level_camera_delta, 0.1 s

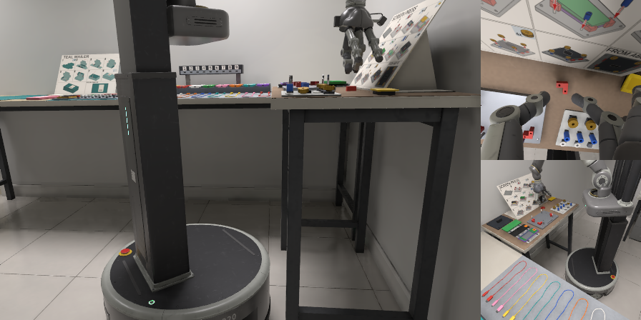R 364 -20 1085, 0 100 -5, 4 -5 -100, 40, tips 0 -32 176, 30 124 157, 0 30 178, -30 124 157. Base. Camera 909, -1 26 97, 100 2 0

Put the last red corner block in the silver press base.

R503519493500500499501t500500500i500500500m500500499r500499500 B500500500
